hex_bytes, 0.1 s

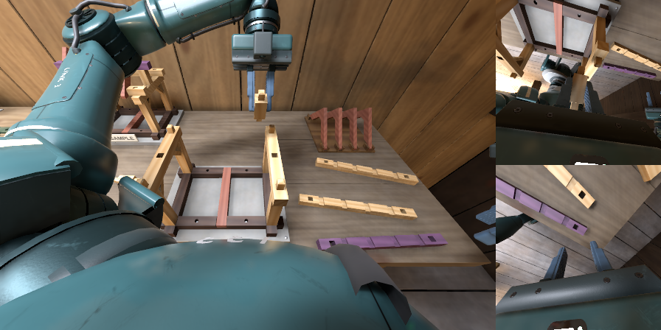R 453 310 121, 1 100 -1, 72 0 70, 44. L 25 173 323, 0 81 -58, 100 1 0, 23. Base. Head 30 48. Camera 429, 0 74 67, 100 0 0

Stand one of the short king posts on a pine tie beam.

80080080080080080098C76585D8737F373C811FEF800800800800800
